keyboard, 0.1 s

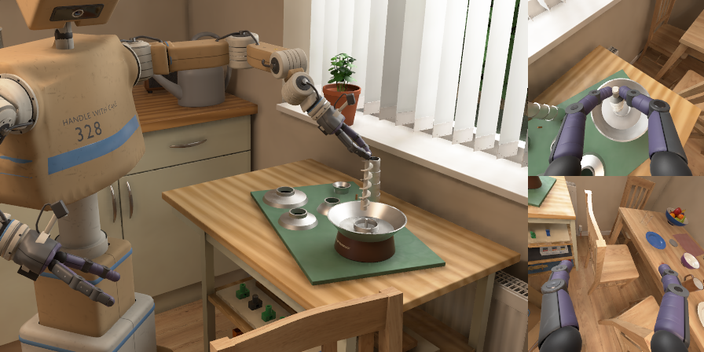R -242 516 846, 86 50 1, 17 -28 -94, 126, tips 0 -74 146, 0 74 147. L 260 501 1462, 74 65 -19, -25 0 -97, 7, tips 0 12 145, 0 -12 146. Base. Camera 776, 0 36 93, 100 -1 0

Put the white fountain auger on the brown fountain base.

L> d1 f1 s4 x7
